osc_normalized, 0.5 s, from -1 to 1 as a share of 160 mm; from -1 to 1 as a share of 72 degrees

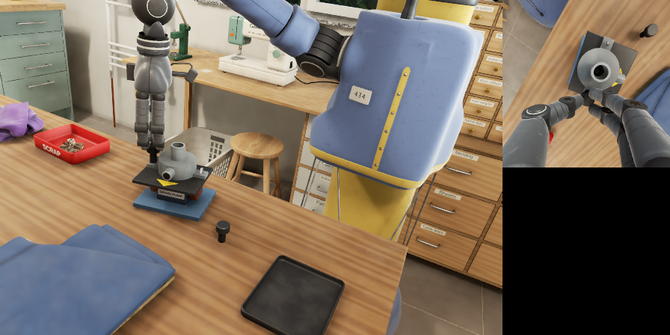R 748 -293 943, 0 -1 -100, 79 61 -1, 8, tips 0 -16 176, 15 14 178, -15 15 178. Camera 1272 257 1285, -77 -45 -46, -55 83 11

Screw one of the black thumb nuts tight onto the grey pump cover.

[-0.007, 0.011, -0.001, 0.001, -0.003, -0.607, 0.93, 0.000, -0.007, 0.005, 0.000, 0.007, 0.006, 0.000, 0.007, 0.002]
